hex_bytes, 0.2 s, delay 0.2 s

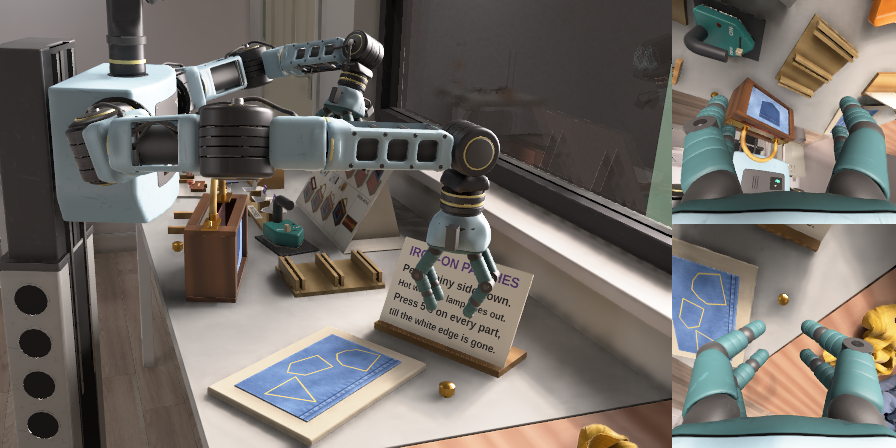R 182 441 1000, 0 100 0, 93 0 -37, 36, tips 19 -27 131, 19 26 131, -19 26 131, -19 -26 131. L 1 361 1574, -28 91 -31, 75 0 -66, 112, tips 19 66 131, 19 -66 131, -19 -66 131, -19 66 131. Base. Camera 603, 1 32 95, 100 -3 0

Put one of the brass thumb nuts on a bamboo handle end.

7F77FA9A7800800800AD7800800800800800800800800800800800800800800800800800800000800800800800800800800800800800800800800800800
